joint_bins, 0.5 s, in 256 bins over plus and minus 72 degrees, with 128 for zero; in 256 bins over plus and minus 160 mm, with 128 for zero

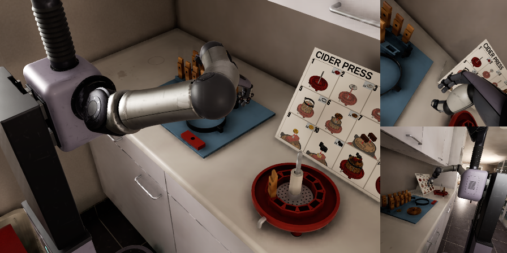R joints 141 60 41 127 -104 -67 79, 449 -187 158, -12 2 -99, 96 -25 -12, 26, tips 12 20 104, 20 58 105, 5 58 105, -8 34 55. Torso joints 841. Base. Camera -236 -894 868, 46 63 -63, 78 -63 -7

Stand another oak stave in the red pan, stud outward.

107 87 147 97 147 134 124 80 128 128 128 128 128 128 128 128 128 128 128 128 128 128 128 128
